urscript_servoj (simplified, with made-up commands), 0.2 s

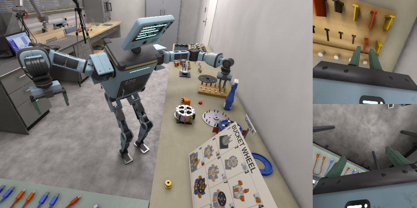R joints 75 125 -37 109 117 -93 -3, 274 -577 240, 0 0 -100, 0 100 0, 110. L joints 119 75 -87 69 90 -91 -64, 493 626 69, 0 -1 -100, 84 54 -1, 24. Torso joints 353. Base. Camera 1066 -606 708, -62 54 -57, 64 77 3
right: servoj([1.3064, 2.1784, -0.6409, 1.9109, 2.0430, -1.6242, -0.0476])
right: rq_move(0)
left: servoj([2.0829, 1.3029, -1.5243, 1.1977, 1.5645, -1.5894, -1.1099])
left: rq_move(200)
set_torso([0.353])
set_base([0.000, 0.000, 0.0000])

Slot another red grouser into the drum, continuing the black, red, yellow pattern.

right: servoj([1.3057, 2.1781, -0.6399, 1.9107, 2.0430, -1.6245, -0.0472])
left: servoj([2.0826, 1.3074, -1.5247, 1.2131, 1.5565, -1.5827, -1.0989])
set_base([0.000, 0.000, 0.0002])
